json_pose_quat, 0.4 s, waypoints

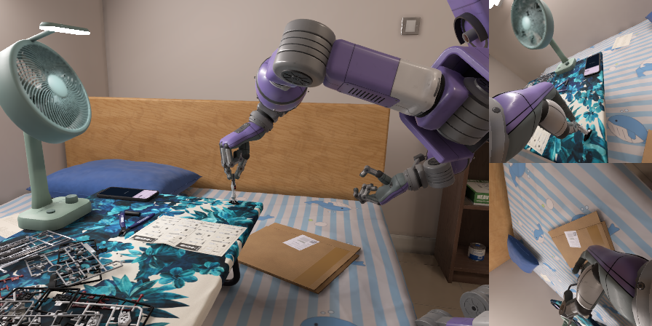R 483 52 246, 63 73 25, 29 7 -95, 23, tips 17 21 107, 17 73 108, 6 43 74, -10 40 66. L 557 424 302, 0 6 -100, -21 -98 -6, 0, tips 17 -36 124, 16 -54 126, 6 -45 63, -10 -43 56. Camera -267 903 563, 82 -51 -24, -53 -85 1
{"right": {"position": [0.483, 0.052, 0.246], "rotation": [0.714, -0.590, 0.163, -0.340], "gripper": 0.023, "thumb": [0.017, 0.021, 0.107], "index": [0.017, 0.073, 0.108], "middle": [0.006, 0.043, 0.074], "ring": [-0.010, 0.040, 0.066]}, "left": {"position": [0.557, 0.424, 0.302], "rotation": [0.029, -0.994, 0.107, 0.002], "gripper": 0.000, "thumb": [0.017, -0.036, 0.124], "index": [0.016, -0.054, 0.126], "middle": [0.006, -0.045, 0.063], "ring": [-0.010, -0.043, 0.056]}}

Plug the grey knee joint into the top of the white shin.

{"right": {"ring": [-0.010, 0.040, 0.065]}, "left": {"position": [0.556, 0.424, 0.298], "rotation": [0.030, -0.994, 0.107, 0.002], "thumb": [0.017, -0.046, 0.121], "index": [0.018, -0.043, 0.122]}}
